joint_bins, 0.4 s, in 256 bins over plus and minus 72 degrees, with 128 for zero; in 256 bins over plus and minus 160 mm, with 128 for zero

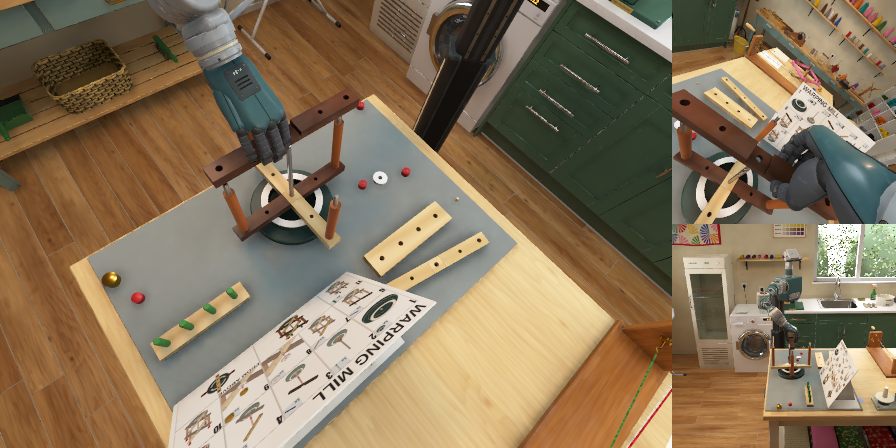R joints 86 64 -91 42 128 -76 -75, 572 -516 288, -2 2 -100, 67 74 0, 27, tips 15 26 124, 21 68 126, 4 68 125, -12 67 122, -28 65 110. Torso joints 898. Base. Camera 909 -408 726, -42 3 -91, -10 99 9

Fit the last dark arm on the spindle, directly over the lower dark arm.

127 124 129 122 129 124 123 32 128 128 128 128 128 128 128 128 128 128 128 128 128 128 128 128 128 128 128
